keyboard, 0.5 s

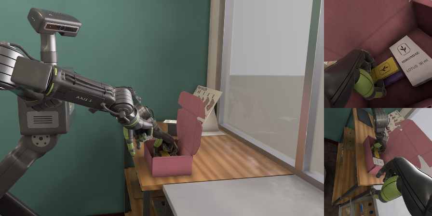R -81 291 866, 6 99 16, 31 -17 94, 18, tips 15 24 124, 15 70 125, 6 44 75, -10 40 66, -21 39 59. L 23 428 1164, 0 100 0, -98 0 -20, 19, tips 17 -23 107, 17 -69 108, 7 -45 62, -10 -43 56, -22 -42 51. Base. Camera 444, 0 17 98, 100 -2 0

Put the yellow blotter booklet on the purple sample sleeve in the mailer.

R> x1 L> z2 thumb -1 9 2 index -2 -10 3
